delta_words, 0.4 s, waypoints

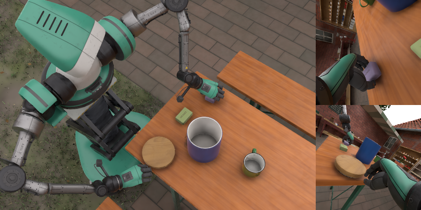R -182 1398 451, 45 84 30, 81 -53 26, 4, tips 15 37 124, 21 56 126, 4 56 125, -12 57 122, -28 59 109. L 137 1424 834, 26 89 37, -84 2 55, 48, tips 15 -15 124, 21 -78 126, 4 -78 125, -12 -78 122, -28 -71 109. Camera 1446, -8 87 48, 100 9 0

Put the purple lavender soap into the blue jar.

R open 1t500500500i500500500m500501500r500501500l500500500 L close 17t501484498i500507499m500504499r500504500l500496500
